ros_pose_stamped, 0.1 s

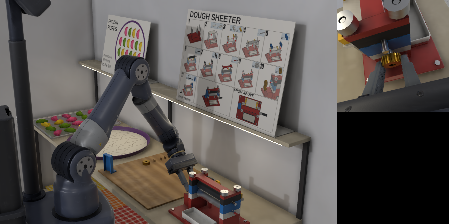R 495 14 881, 12 -70 -71, -98 -17 1, 30. Base. Camera -227 -1352 1669, 40 87 -31, 91 -42 0
pose: {position: {x: 0.4950, y: 0.0135, z: 0.8813}, orientation: {x: 0.708, y: -0.593, z: 0.292, w: 0.248}}
gripper: {position: 0.0300}
base: {forward: 0.0000, left: 0.0000, turn_left: 0.000}

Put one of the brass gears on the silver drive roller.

pose: {position: {x: 0.4961, y: 0.0079, z: 0.8818}, orientation: {x: 0.708, y: -0.593, z: 0.292, w: 0.248}}
gripper: {position: 0.0206}
base: {forward: 0.0000, left: 0.0001, turn_left: 0.000}
